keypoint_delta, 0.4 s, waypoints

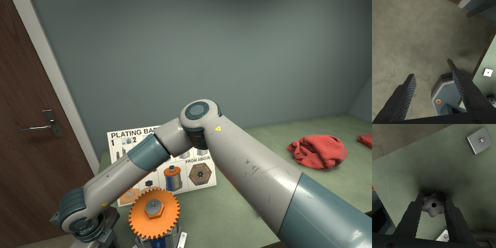R -236 609 195, 0 100 0, 29 0 96, 38. L -562 357 216, 0 100 0, 72 0 69, 70. Base. Camera 625, 0 54 84, 100 0 0

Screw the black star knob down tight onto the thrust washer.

R500484500503500510497500490 L500500500
